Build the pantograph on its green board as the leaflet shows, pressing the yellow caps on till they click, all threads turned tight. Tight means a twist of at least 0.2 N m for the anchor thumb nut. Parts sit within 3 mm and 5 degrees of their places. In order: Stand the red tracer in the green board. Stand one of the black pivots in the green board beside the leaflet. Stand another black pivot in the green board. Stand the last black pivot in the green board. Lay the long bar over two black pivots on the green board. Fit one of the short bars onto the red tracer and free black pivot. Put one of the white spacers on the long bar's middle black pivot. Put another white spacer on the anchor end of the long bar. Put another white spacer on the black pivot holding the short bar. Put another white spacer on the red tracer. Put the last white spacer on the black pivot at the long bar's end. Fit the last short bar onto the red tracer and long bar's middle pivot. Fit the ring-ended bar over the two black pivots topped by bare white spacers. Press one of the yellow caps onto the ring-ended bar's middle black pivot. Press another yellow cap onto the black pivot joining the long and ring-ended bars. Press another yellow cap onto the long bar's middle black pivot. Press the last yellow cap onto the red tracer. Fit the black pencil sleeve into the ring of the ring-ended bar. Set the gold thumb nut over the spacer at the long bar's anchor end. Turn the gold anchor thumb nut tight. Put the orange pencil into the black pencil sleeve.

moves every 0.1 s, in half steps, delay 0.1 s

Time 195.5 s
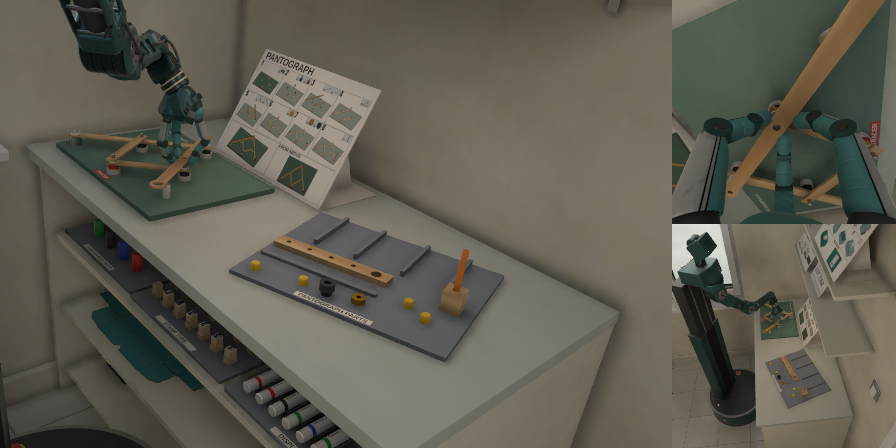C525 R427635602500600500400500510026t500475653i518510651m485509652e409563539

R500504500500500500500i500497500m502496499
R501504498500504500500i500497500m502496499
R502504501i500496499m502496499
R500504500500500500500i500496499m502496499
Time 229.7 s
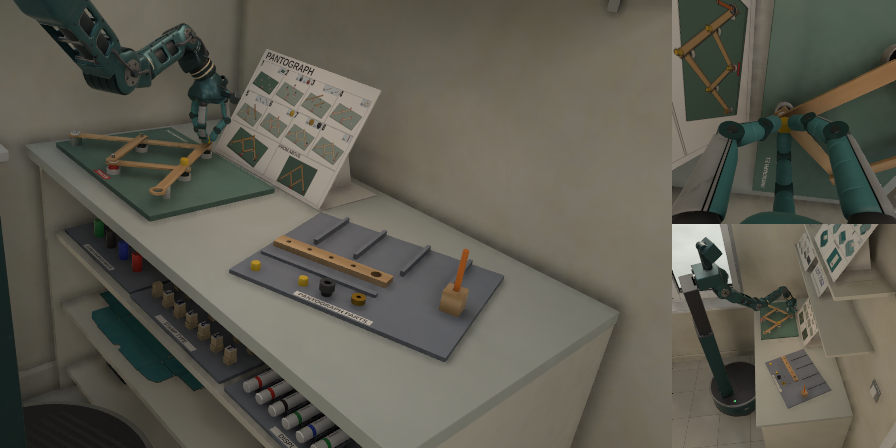C525 R434635642500600501408501460010t500488651i512507651m488507650e399581572

R495526496
R495526496t500529480
hold
hold
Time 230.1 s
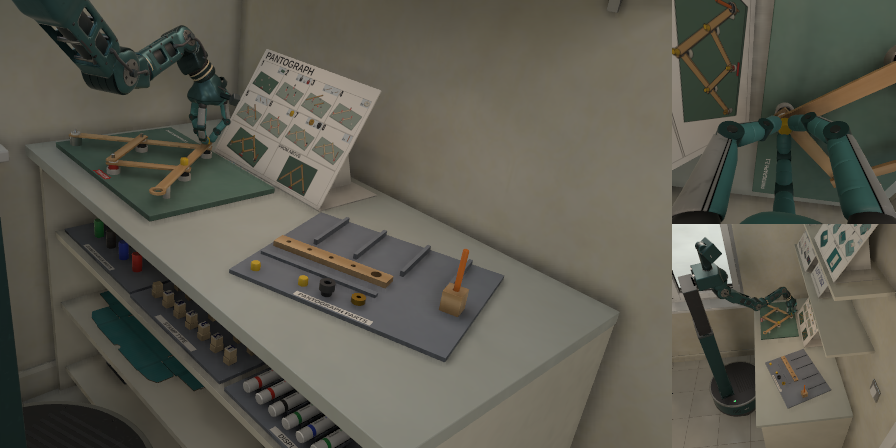C525 R434635642501600501408501460010t500488651i512507651m488507650e399581572

R498510499
R500498500t500523486i472484479m528484479
R502498501t500508496i489494494m511494494
R501498498t500499500i499500500m501500500
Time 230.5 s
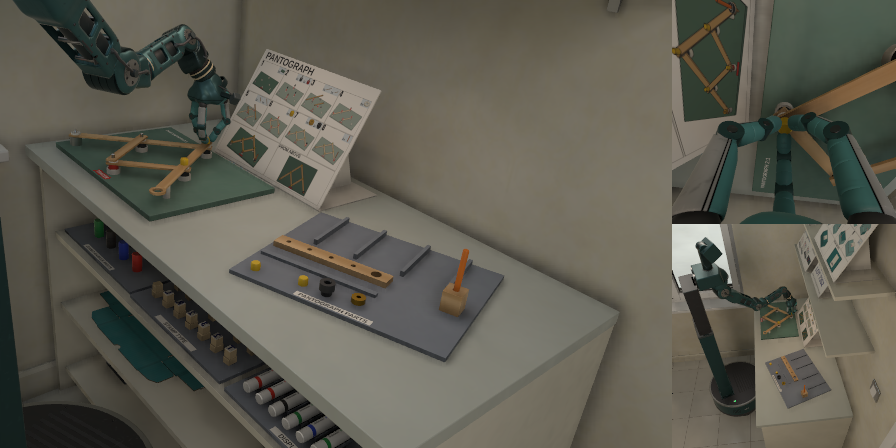C525 R434635643500600500408500460011t500487651i512507651m488507651e399581572

Rt500499500i501500500m499500500
Rt500499499i501501499m499501499
Rt500499499i501501499m499501499
Rt500497499i502501499m498501499
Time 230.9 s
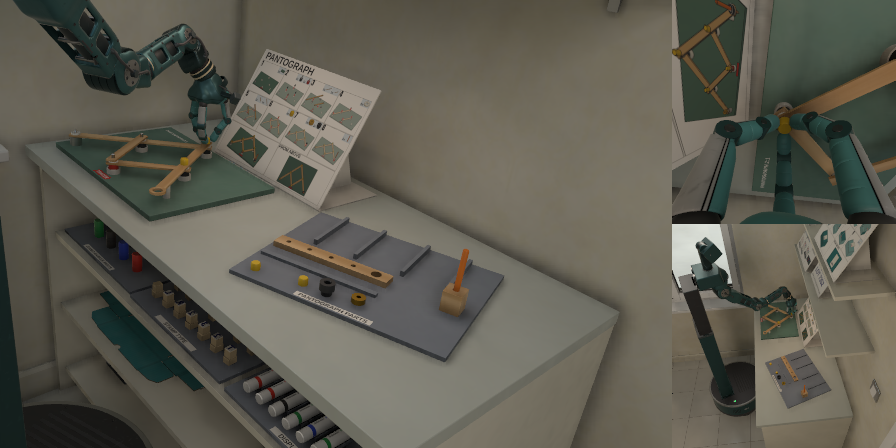C525 R434635642500600500408500460016t500484651i515509651m486508651e399581572

Ri502501500m498501500
hold
Rt500497501i502501501m498501501
R500496500
R501480498t500497501i502501501m498501501
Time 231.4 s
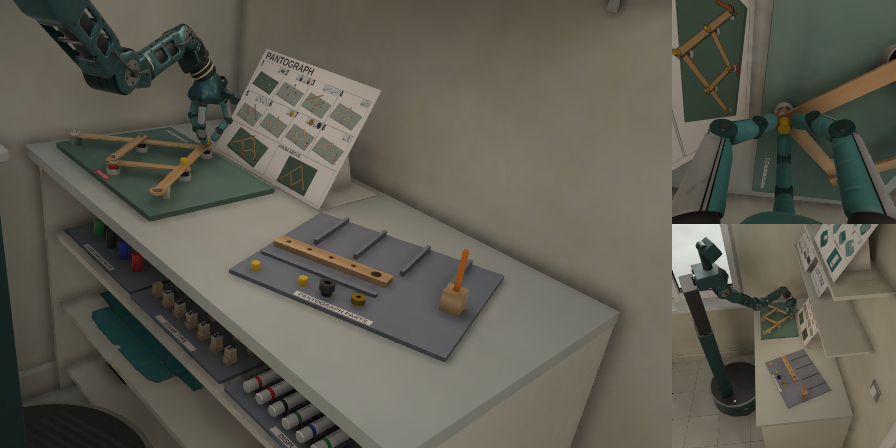C525 R434635642500600500408500460022t500481651i517510651m483510651e399581572

R504464491500502500500t500498501m498501501
R518454466500512500500
R530454437500520500500
R540462417500526500500
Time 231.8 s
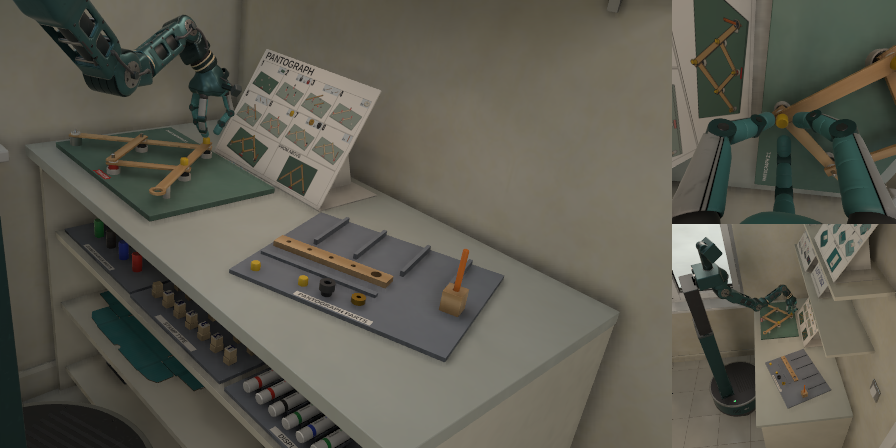C525 R436628639500600500407500464026t500478652i518510652m482511652e400583571

R544474408499530502500
R546482405497530500500
R546488405497530500500
R546492405500530500500
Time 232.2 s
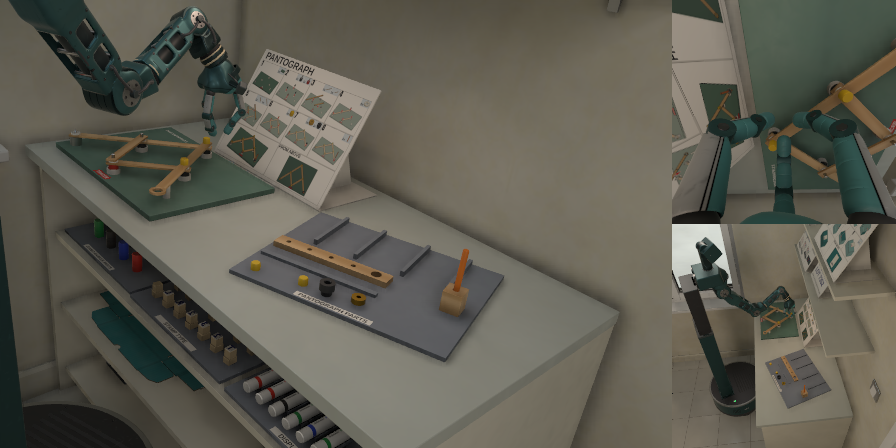C525 R446621617500600500401500486026t500478652i518511652m482511652e403590559

R546494405500532500500
R548494403497532500500
R548496403497530500500
R546498405498530499500
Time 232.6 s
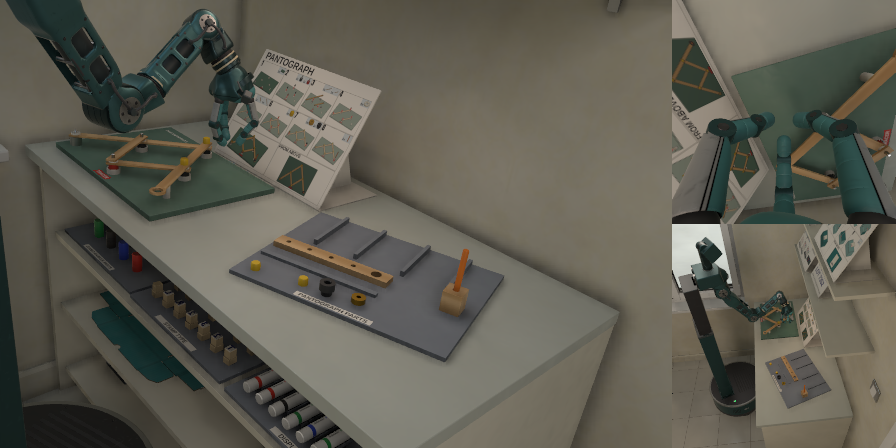C525 R457620596500600501401500510026t500478652i518511652m482511652e407595549

R546500405498530499500
R546500405499530502500
R546500405499530502500
R546500405498530499500
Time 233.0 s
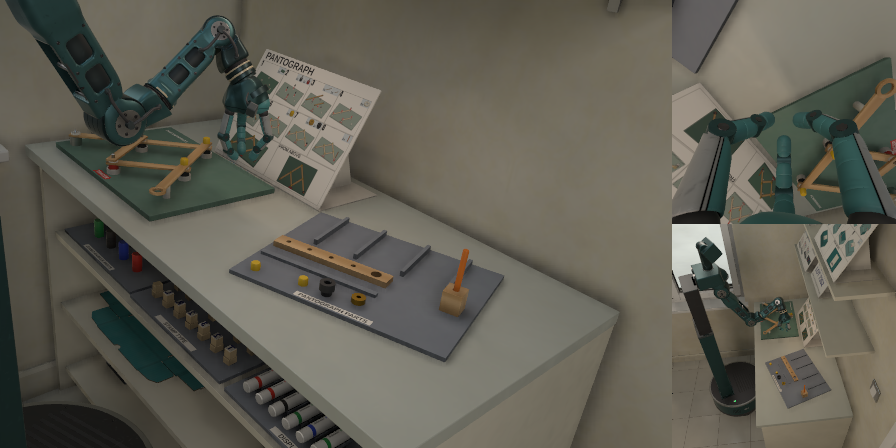C525 R465619578500600501405499530026t500478652i518511652m482511652e409596543

R546500405498530499500
R546502405498530499500
R546502405498530499500
R546504405498530499500
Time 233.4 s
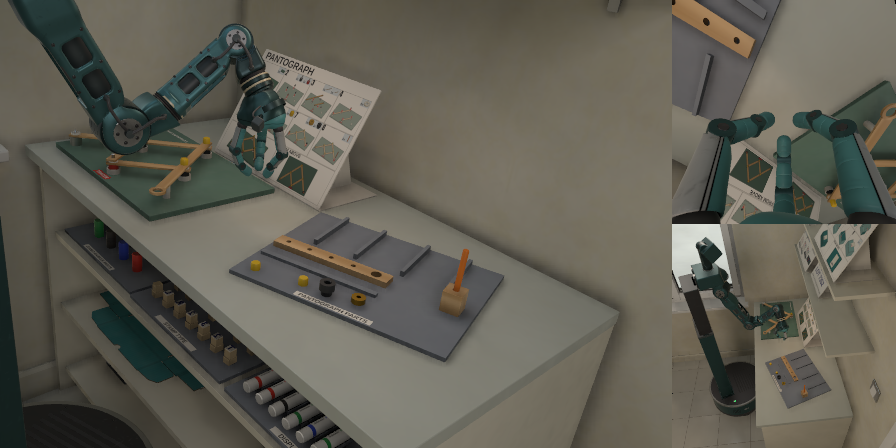C525 R477620554500600501415500553026t500478652i518511652m482511652e415597533

R546506405500532500500
R545508406500532500500
R545508406497530500500
R548510406498530499500
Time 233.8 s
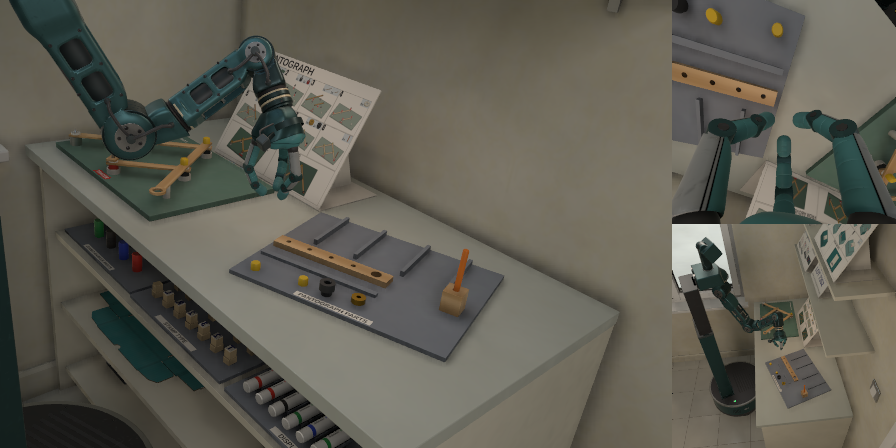C525 R486621536500600501428499570026t500478652i518511652m482511652e419596528

R546514405498530499500
R545520406498530499500
R543524412498530499500
R536530425498524499500
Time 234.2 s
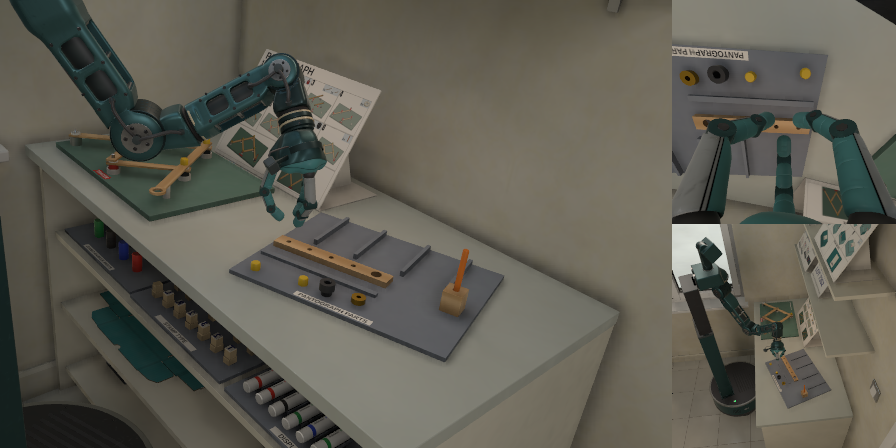C525 R496624515499600500446499584026t500478652i518511652m482511652e427593521

R529534442498518499500
R516530465498512499500
R508524483
R504516495
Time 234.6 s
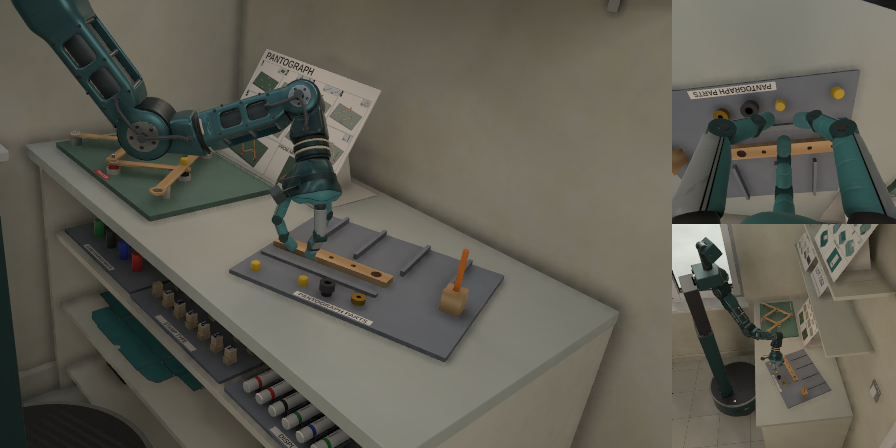C525 R502631502499600500459500591026t500478652i518511652m482511652e431590516

R500510500500500500500
hold
hold
R500500500
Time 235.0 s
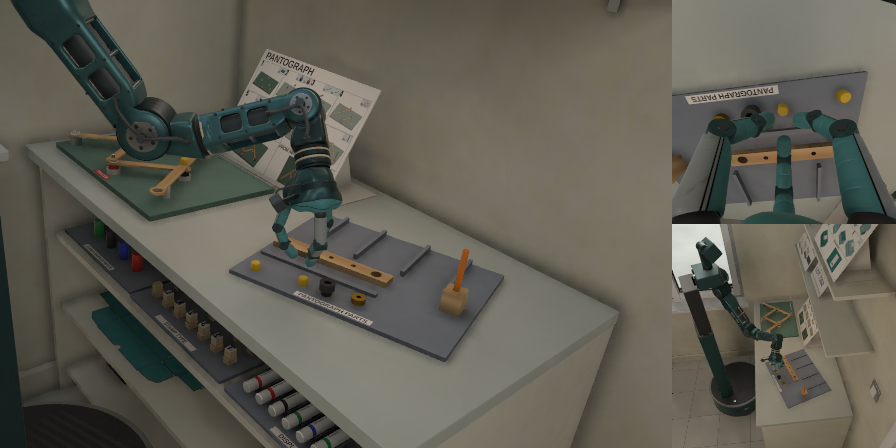C525 R502634501500600500459500591026t500478652i518511652m482511652e431590516

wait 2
R500518500
R500536500
R500540500500502500500
R500534500
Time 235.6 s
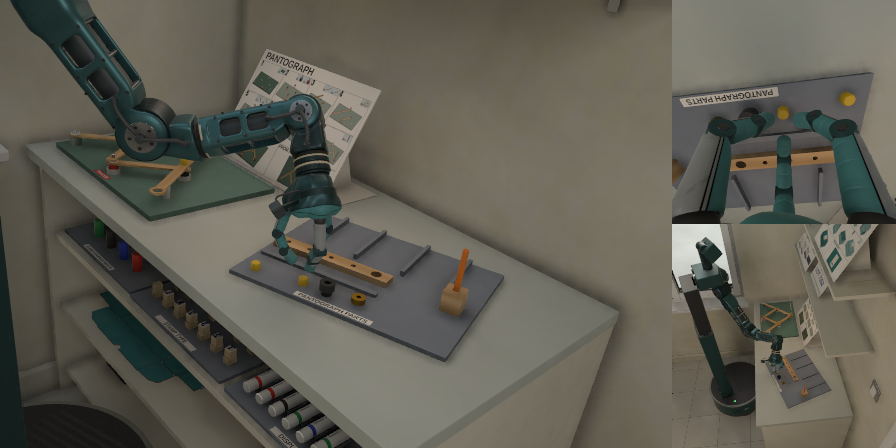C525 R503637501499600500459500591026t500478652i518511652m482511652e431591516

R498530499
R498526499
R500514500
R500504500
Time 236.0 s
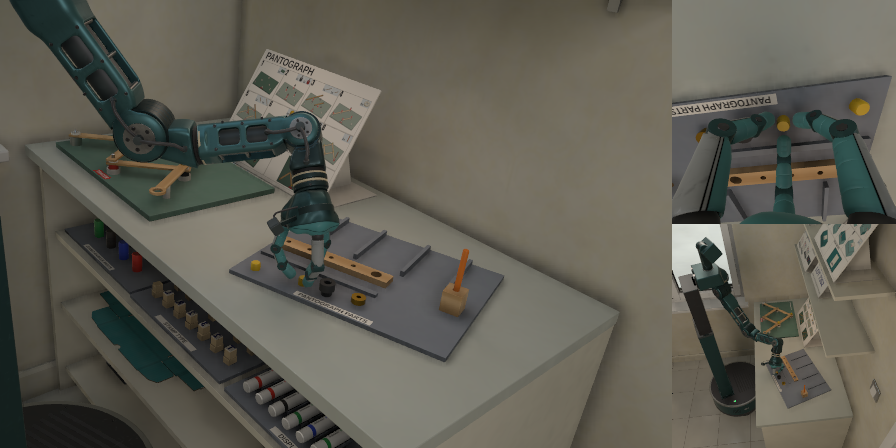C525 R502644501499600500460500592026t500478652i518511652m482511652e430591516

hold
Rt500503500i499499501m501499501
Rt500505500i497498501m503498501
Rt500505500i496498500m504498500
Rt500505500i495497500m505497500
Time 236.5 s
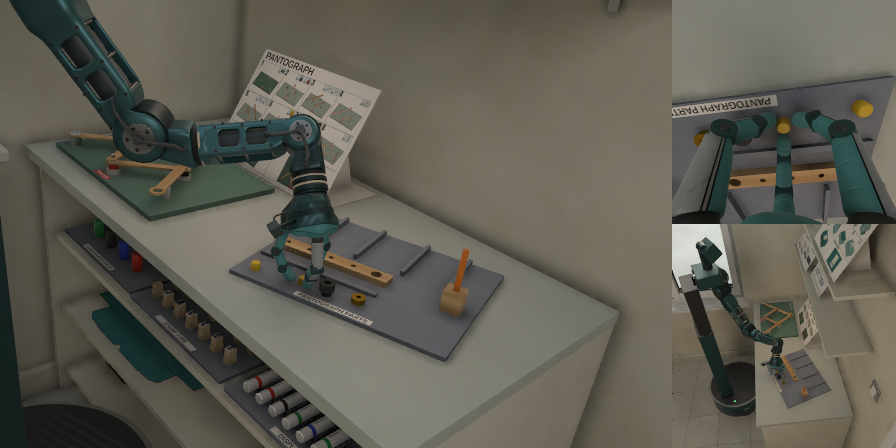C525 R503645501500600500460500592023t500481653i518510653m482510653e430591516

Rt500505500i495497500m505497500
Rt500505500i495497500m505497500
Rt500502499i497498498m503498498
Rt500506497i492495495m509495495
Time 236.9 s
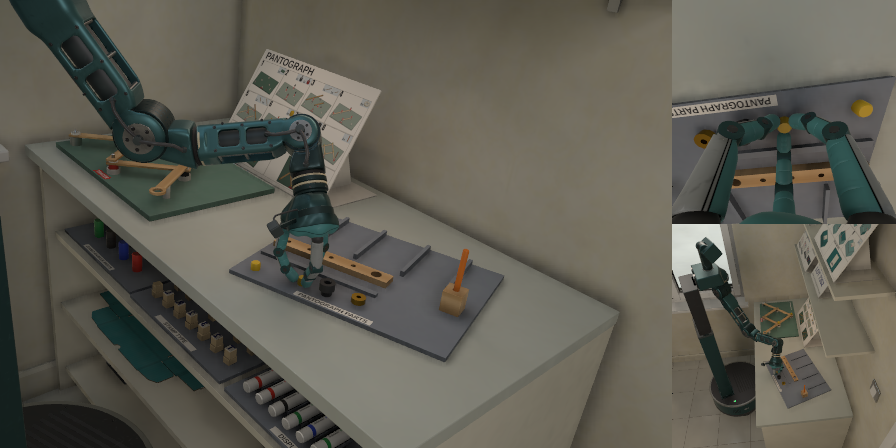C525 R503645501500600500460500592014t500485653i514508654m486508654e430591516

Rt500510494i487492491m513492491
Rt500511494i486492491m514492491
Ri487492492
Rm513492493
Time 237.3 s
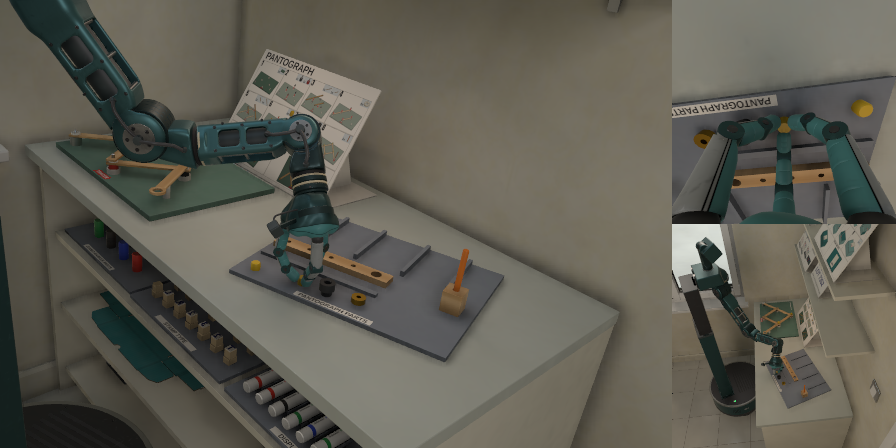C525 R503645501500600500460500592012t500486652i512507652m487507652e430591516

hold
hold
R494480508500498500500
R486458519500494500500
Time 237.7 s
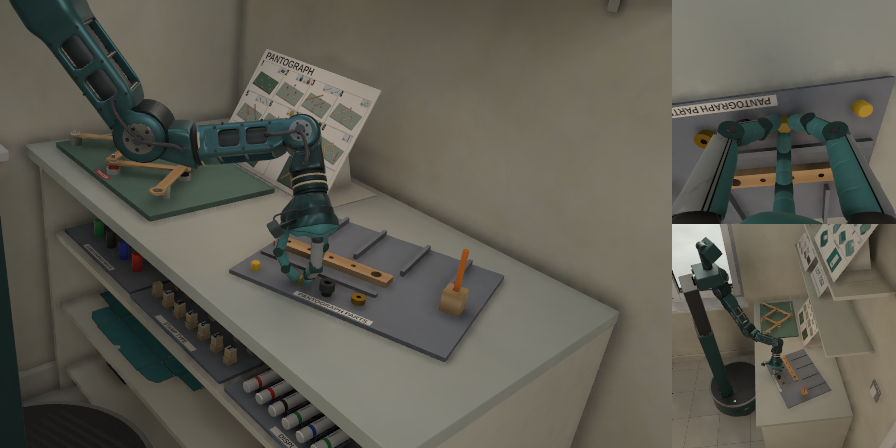C525 R503645501500600500460500592012t500487652i512507652m487507652e430591516

R468452543500486500500
R451456566500480500500
R438466579500476500500
R436476585500476500500
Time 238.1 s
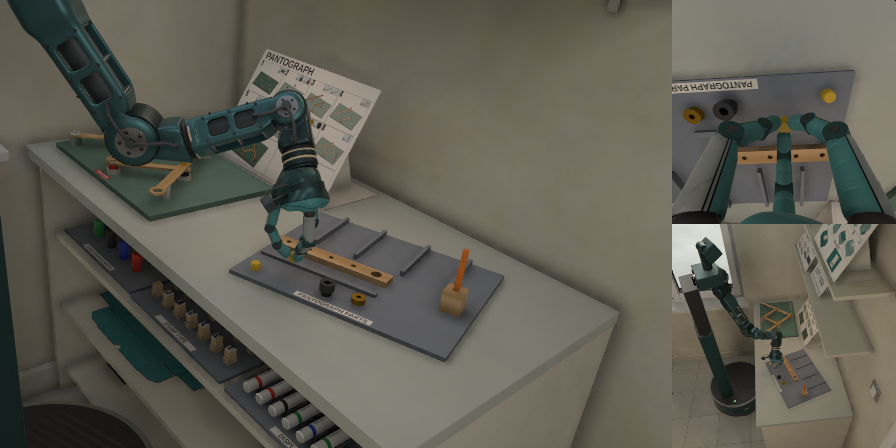C525 R494634512500600500450500586012t500487652i512507652m487507652e421596520

R435482586502474501500
R435486586502474501500
R434490585502474501500
R434490585500474503500
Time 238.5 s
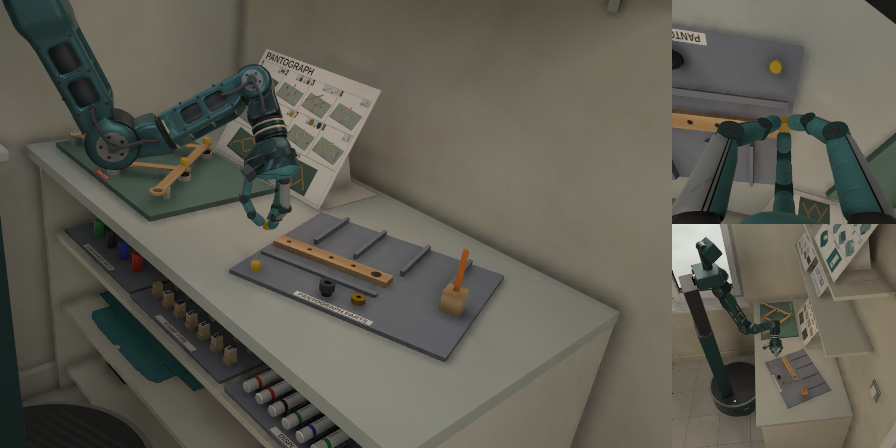C525 R482631529501600500436501577012t500487652i512507652m487507652e412600524

R435492586500474503500
R435494586502474501500
R435496586502474501500
R435496586502474501500
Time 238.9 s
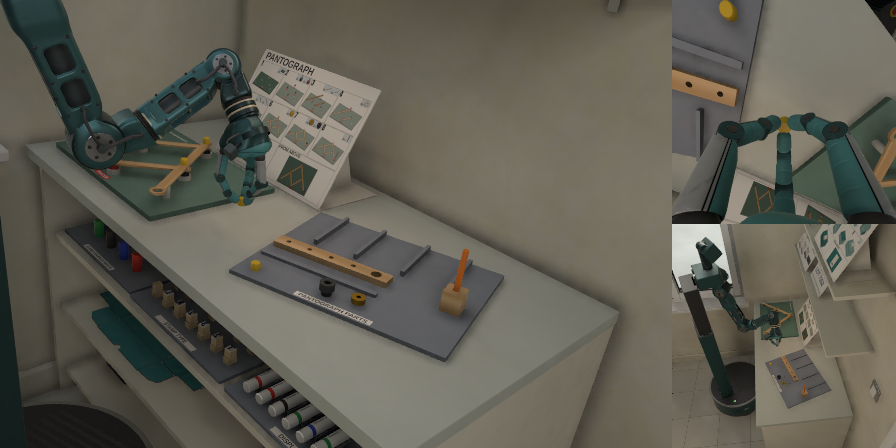C525 R467629547500600500422500563012t500487652i512507652m487507652e404602528

R435496586500474500500
R435498586500474500500
R435498586502474501500
R435496586502474501500
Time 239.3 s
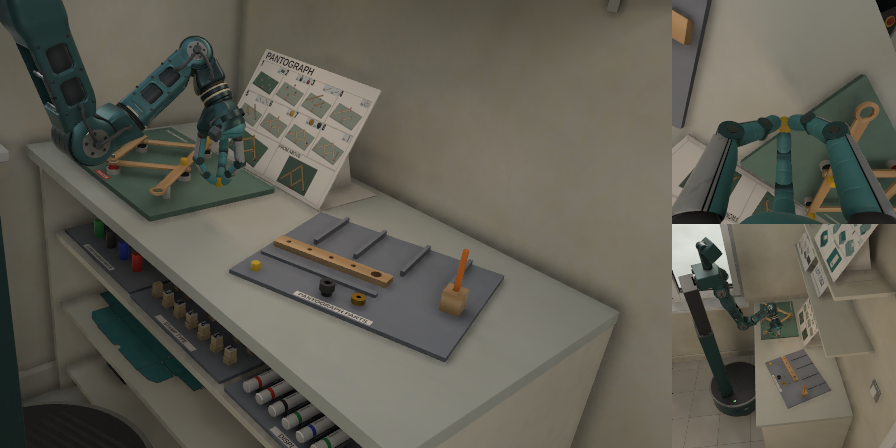C525 R453628566501600499411501546012t500487652i512507652m487507652e398603532

R434492585502474501500
R434490585502474501500
R434490585502476501500
R432490584500476503500
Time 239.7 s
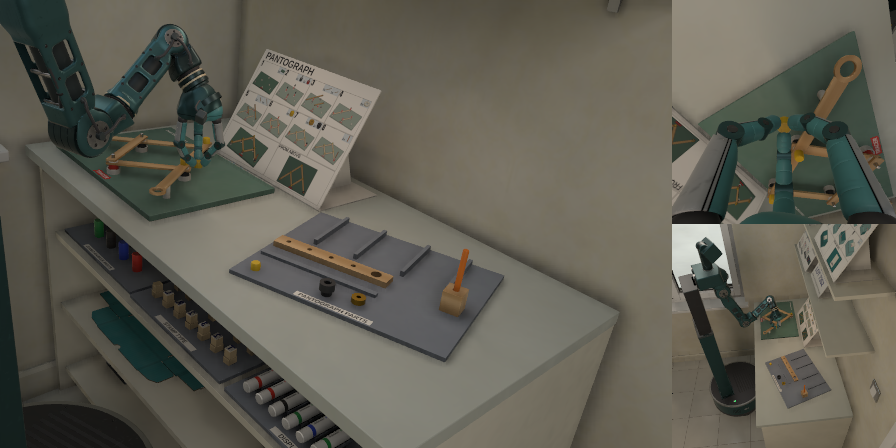C525 R437627587501600500403501525012t500487652i512507652m487507652e394601541

R432490584500474503500
R432488584502474501500
R432488584502476501500
R432490584502476501500
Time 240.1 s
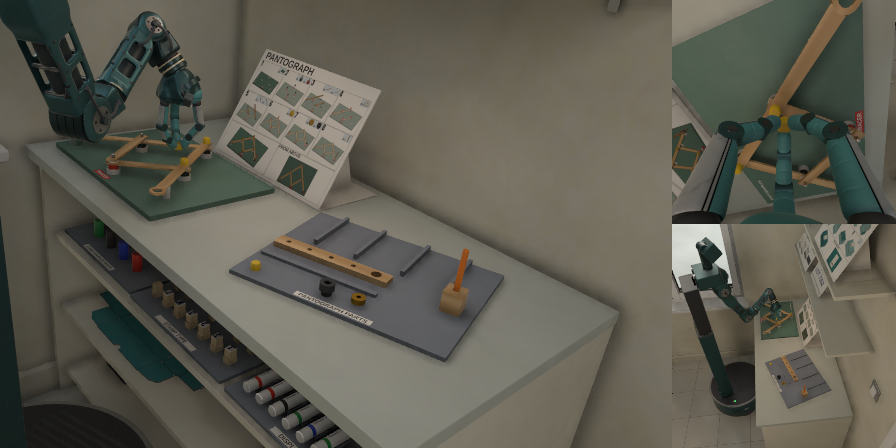C525 R424625604500600500400500509012t500487652i512507652m487507652e391598549

R432490584502476501500
R432492584500476500500
R432496584500476500500
R434502581502476501500
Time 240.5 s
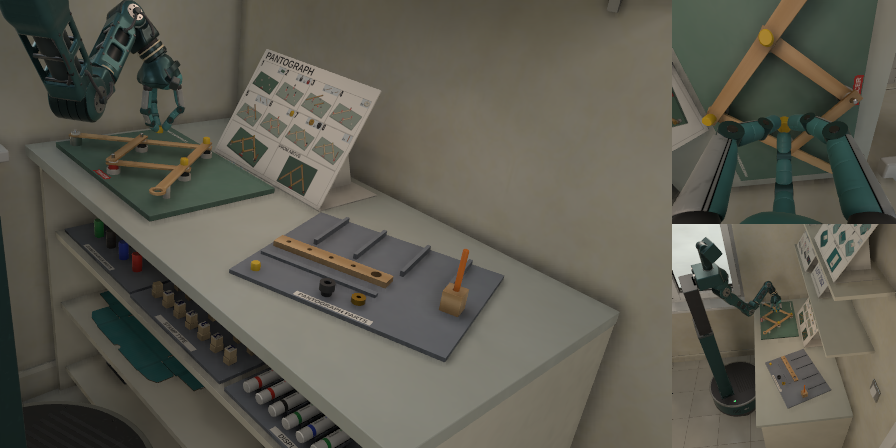C525 R409623622500600499400500490012t500487652i512507652m487507652e386592561

R442512571502478501500
R452520557503482500500
R471522536503490500500
R487522518502496501500
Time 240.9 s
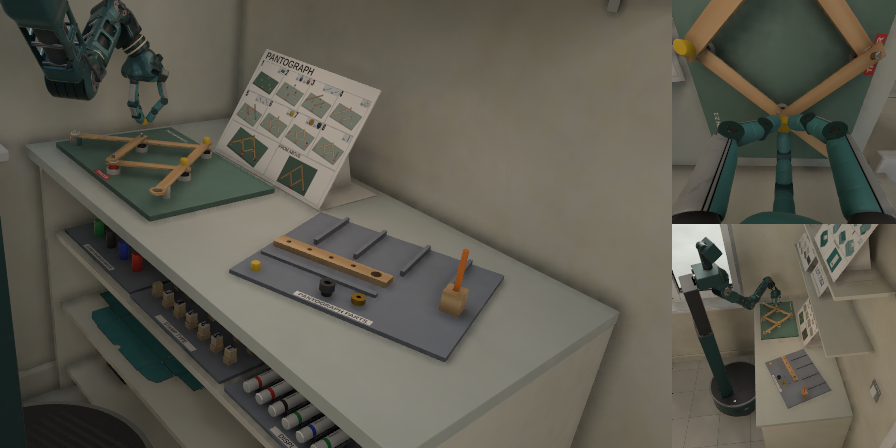C525 R395626639501600499404500473012t500487652i512507652m487507652e379585571

R495516506
R499510502
hold
hold
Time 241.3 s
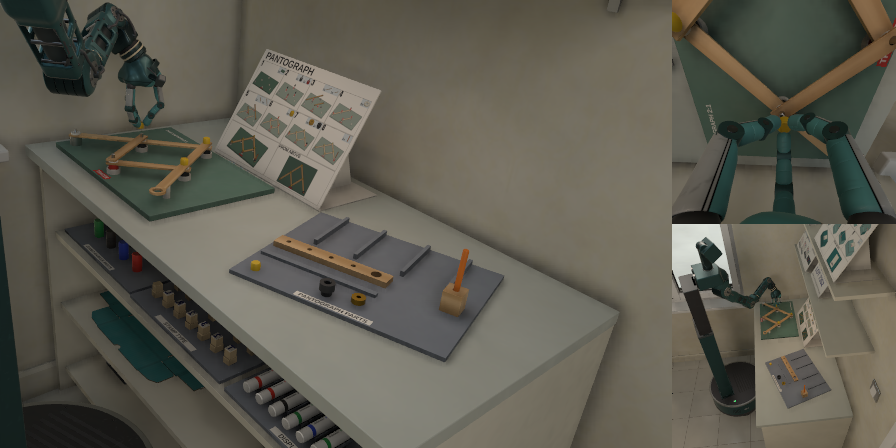C525 R394629640500600500404500473012t500487652i512507652m487507652e379585571

Ri488493493m513492492
hold
hold
R502502501
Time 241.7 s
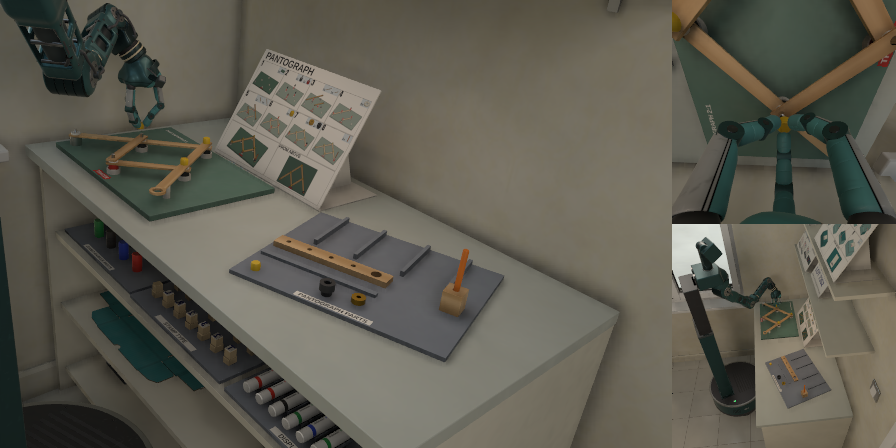C525 R394629640500600500404500473012t500487652i512507652m487507652e379585571

R503506502
R505508504
R503510502
R502512501
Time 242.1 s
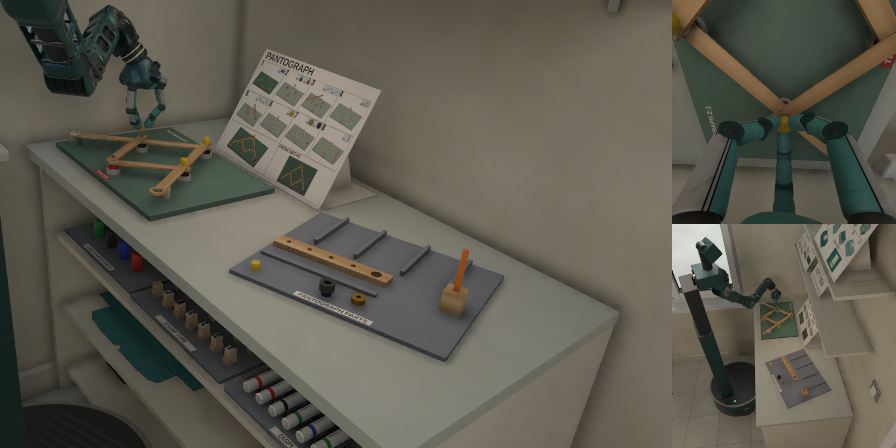C525 R394630641500600500404500473012t500487652i512507652m487507652e380585571

R500512500
R500512500
R500512500
R500510500
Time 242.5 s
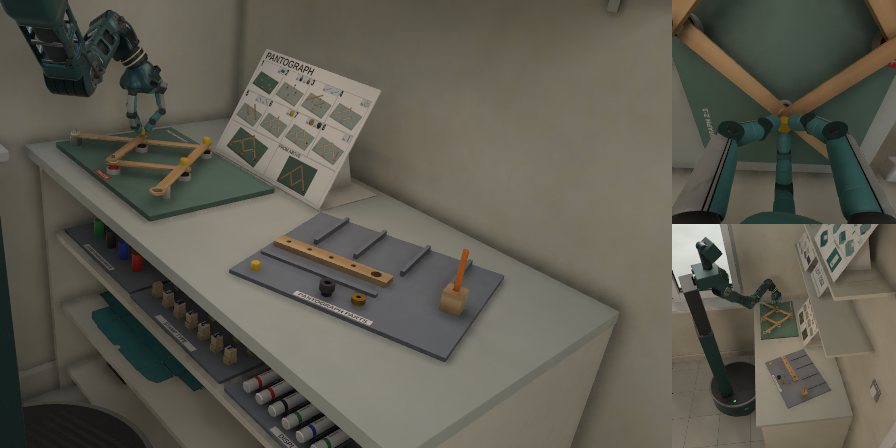C525 R394633641500600500404500473012t500487652i512507652m487507652e380585571

R500508500
hold
hold
hold
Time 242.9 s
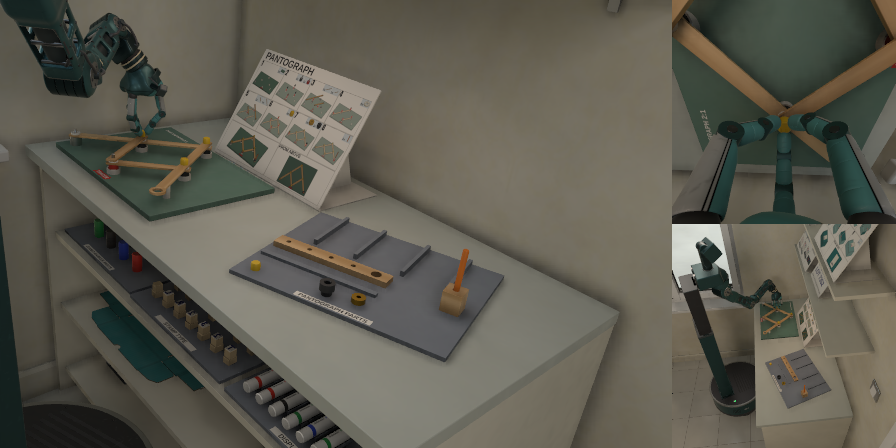C525 R394634641500600500404500473012t500487652i512507652m487507652e380585571

R500502500t500518490i478487486m522486485
R498508499t500527481i467481472m533480471
R497516498t500530479i464479468m536478467
R495526496t500526482i466481471m533481471
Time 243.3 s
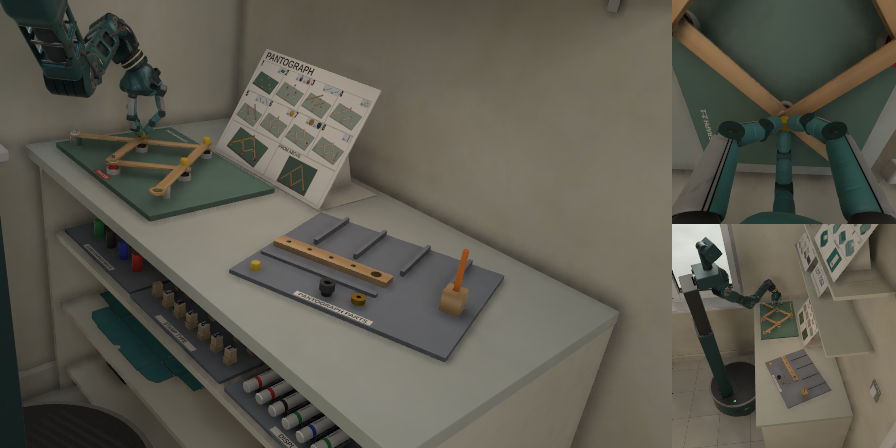C525 R394634641500600501404501473004t500492649i510506651m491505650e379585571

R494534498t500521486i469482473m530483474
Rm531482473
R497534498496498502500t500522485i468481471m532482472
hold
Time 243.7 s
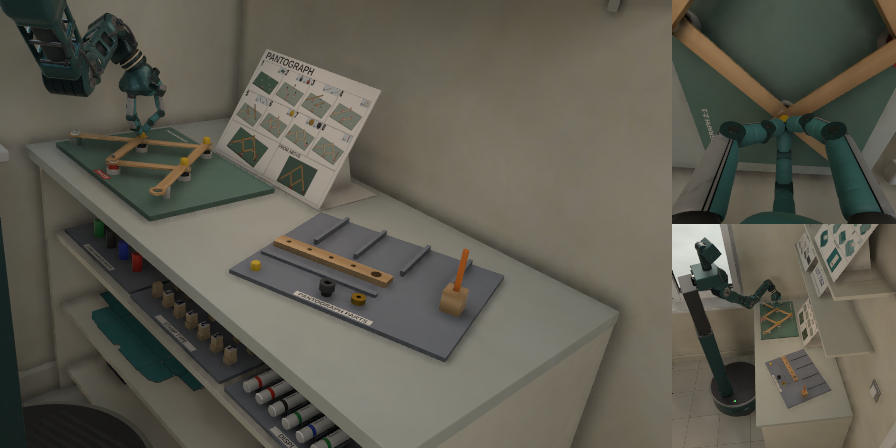C525 R394634641501600502404501473004t500492648i510506650m491505650e379585571

Rt500523484i466481469m533481470
hold
R497526498
R498516499
R500508500
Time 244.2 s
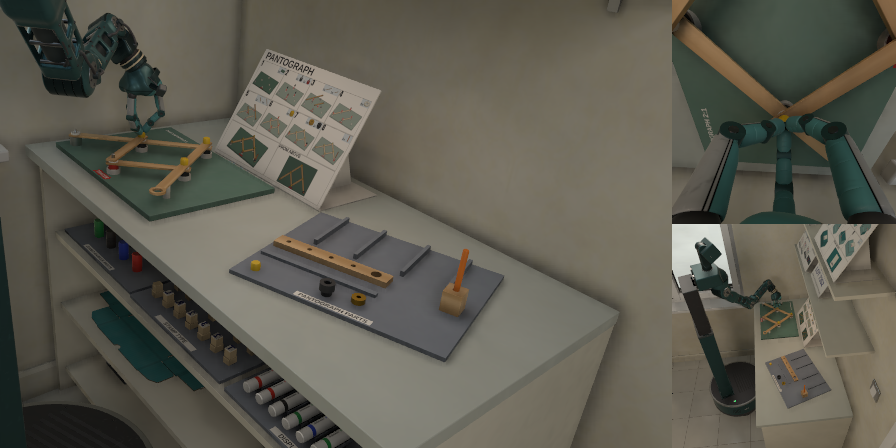C525 R394634641501600501404501472004t500492648i510506650m491505650e379585571

R501500498
Rt500516490i474485480m525486480
R500500500t500500499i493496495m507496495
Rt500488503i507504501m492505501
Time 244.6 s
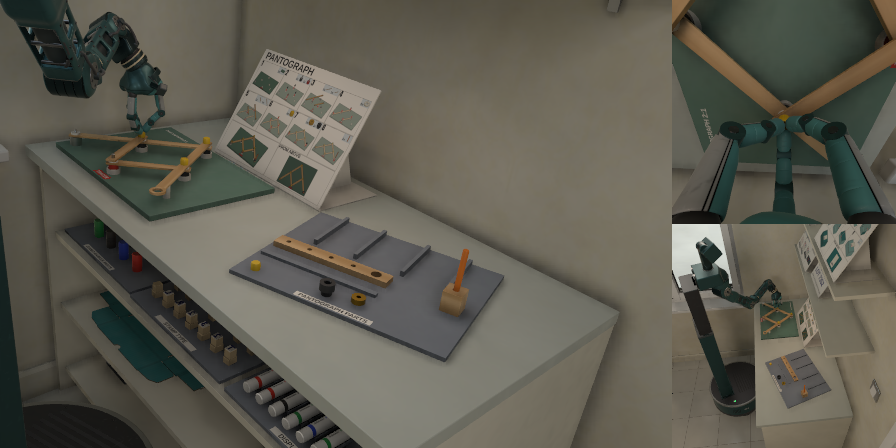C525 R394633641500600500404500472004t500492649i510506651m491505650e380585571

Rt500485504i510506502m490506502
Rt500485504i512507503m488507503
Rt500494502i506504502m494503502
Rt500500501i501501501
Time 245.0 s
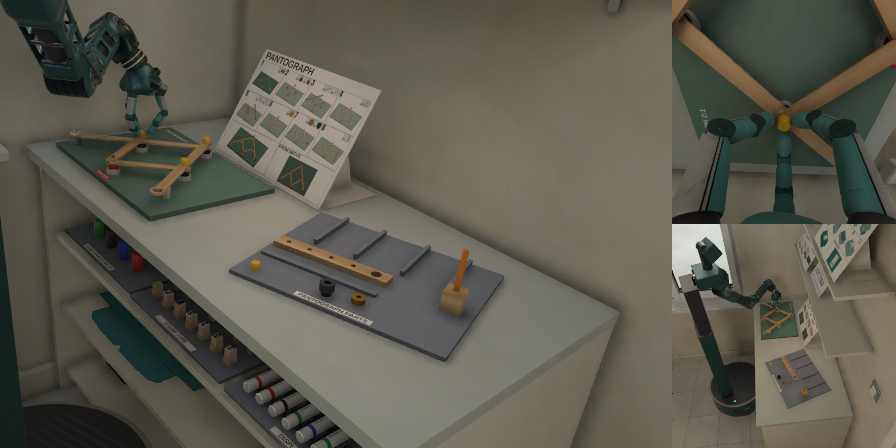C525 R394634641500600500404500472028t500477653i519511652m481511652e380585571

R501496498t500502500m501500500
R502480497i499499500
R507464490500502500500
R522456467500506500500
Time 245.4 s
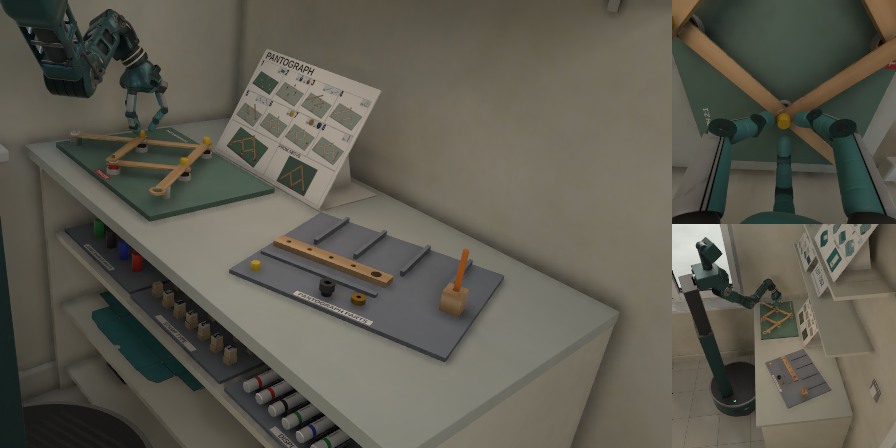C525 R395631640500600500404500472028t500478653i519511653m481511652e380585571

R539458442500508500500
R550466423500510500500
R556476415500512500500
R556484412498512499500
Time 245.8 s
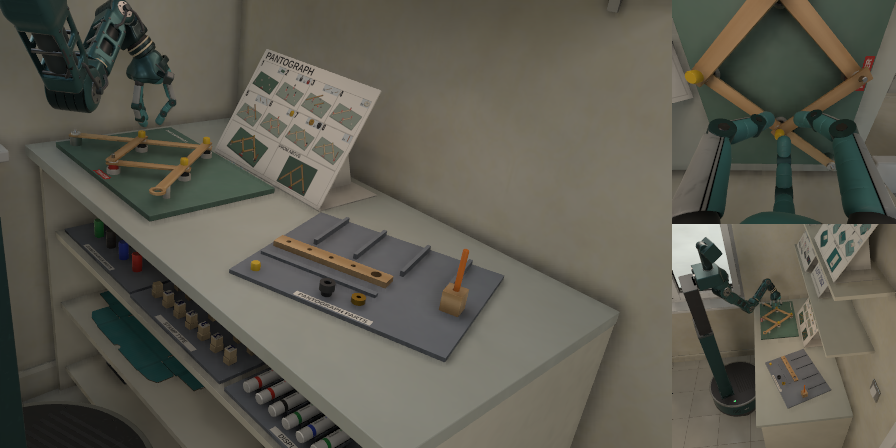C525 R403622627500600501402500479028t500478653i519511653m481511652e383590564

R556490412497512500500
R558492413497512500500
R559494412498512499500
R559496412498512499500
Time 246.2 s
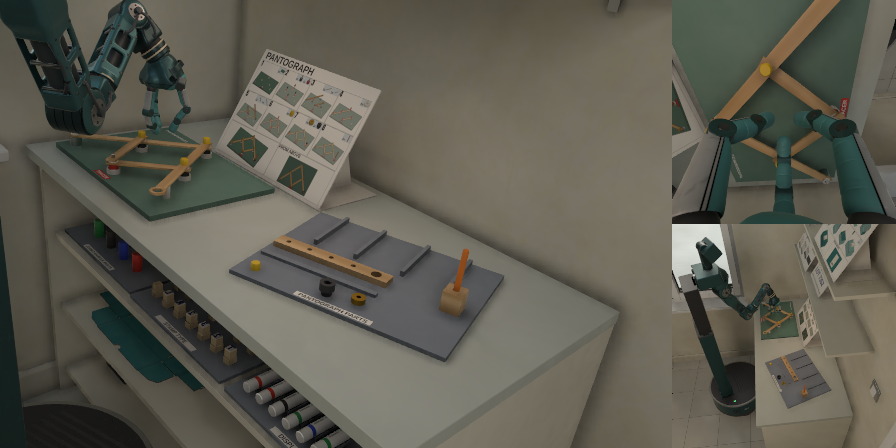C525 R418620605500600501401500489028t500478653i519511653m481511652e389599549

R559498412500512500500
R559498412500512500500
R559500412498512499500
R558502413498512499500
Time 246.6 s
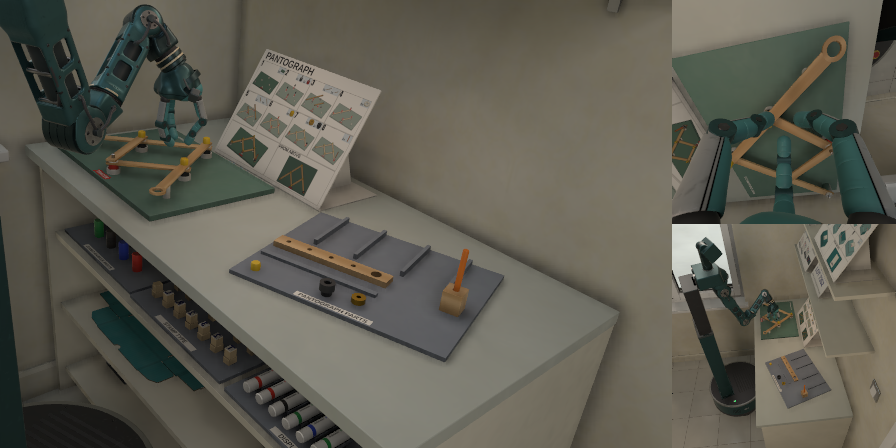C525 R429619588500600501400500497028t500478653i519511653m481511652e391602540

R558502413498512499500
R559502412498514499500
R559502412498514499500
R559502412498512499500
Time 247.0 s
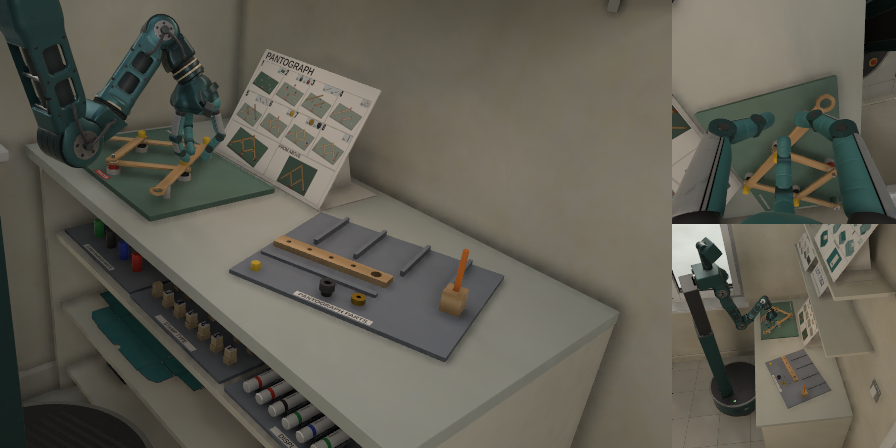C525 R442620569500600501400500507028t500478653i519511653m481511652e393604530

R558504413498512499500
R558504413500514500500
R559506412500514500500
R559510412498512499500
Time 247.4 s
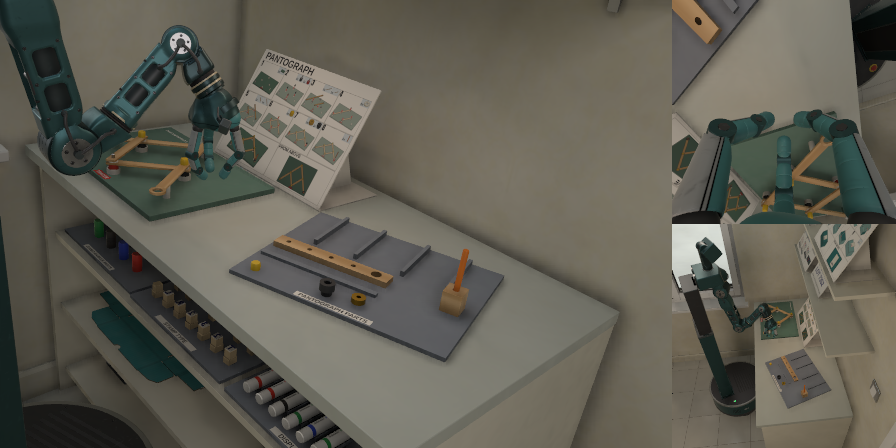C525 R454620550500600501401499517028t500478653i519511653m481511652e395605524

R558512413498512499500
R558512413498514499500
R558514413498514499500
R558520413498512499500
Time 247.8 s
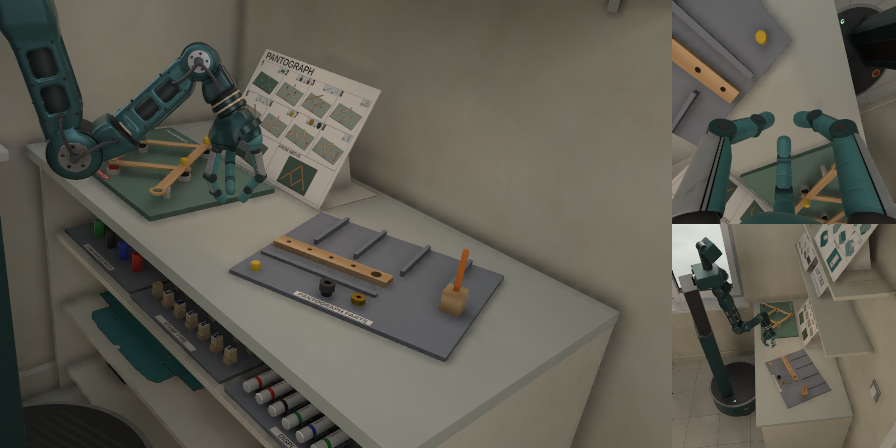C525 R467623530500600501404499526028t500478653i519511653m481511652e398604520

R555526416498512499500
R547530430498512499500
R535532446498508499500
R521530468498504499500
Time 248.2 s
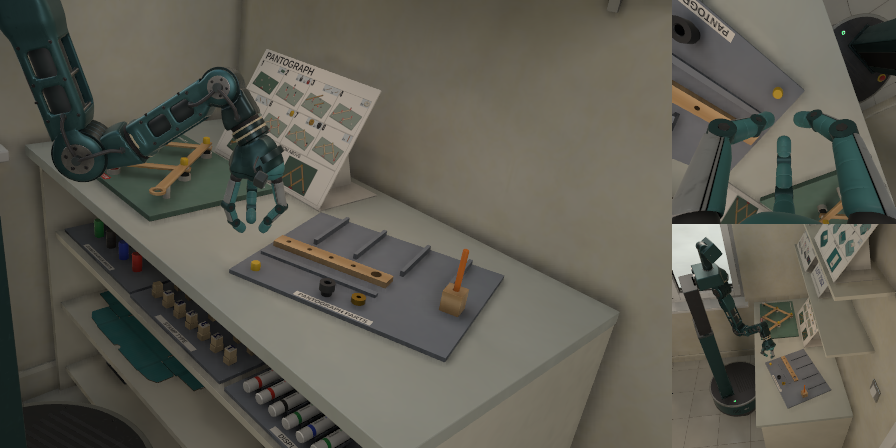C525 R478629514499600501406499535028t500478653i519511653m481511652e404603516

R511524486498502499500
R504516495
R501508498
R500504500
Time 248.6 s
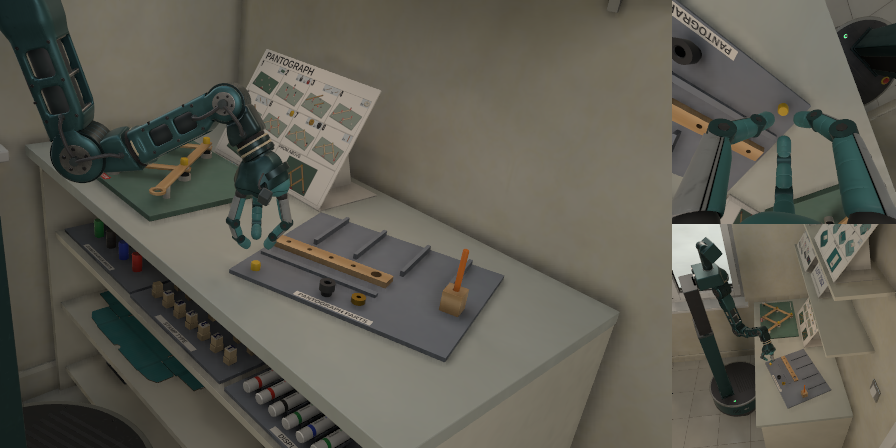C525 R480634510500600500407500536028t500478653i519511653m481511652e404603515

hold
hold
hold
R499518502
R499536502500502500500
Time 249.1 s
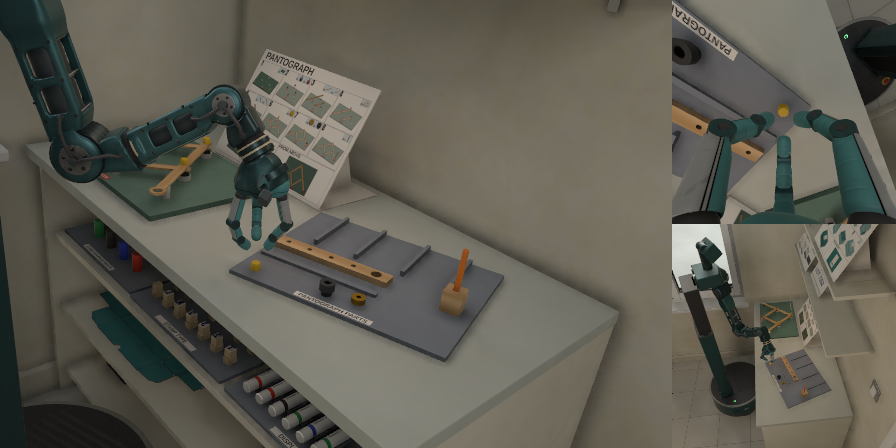C525 R480634510500600500407500536028t500478653i519511653m481511652e404603515

R499540502
R500534500
R500530500
R498524499
